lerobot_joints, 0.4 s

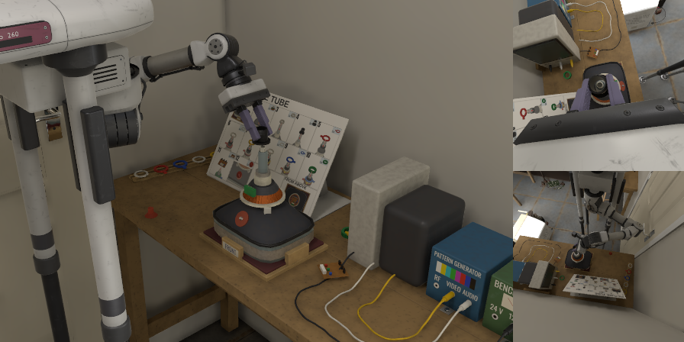R joints -73 82 72 133 65 75 30, 580 -81 1064, 0 -62 -78, -100 0 0, 28. Torso joints 680. Base. Camera -332 -1087 1635, 60 67 -44, 75 -67 0
{"j1.pos": -73.0, "j2.pos": 82.1, "j3.pos": 72.1, "j4.pos": 132.7, "j5.pos": 64.6, "j6.pos": 74.9, "j7.pos": 30.0, "grip.pos": 26, "t1.pos": 679.8, "forward.pos": 0.0, "left.pos": 0.0, "turn_left.pos": 0.0}

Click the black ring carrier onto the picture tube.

{"j1.pos": -72.8, "j2.pos": 81.3, "j3.pos": 74.0, "j4.pos": 132.9, "j5.pos": 66.4, "j6.pos": 74.2, "j7.pos": 30.4, "grip.pos": 0, "t1.pos": 679.8, "forward.pos": 0.0, "left.pos": 0.0, "turn_left.pos": 0.0}
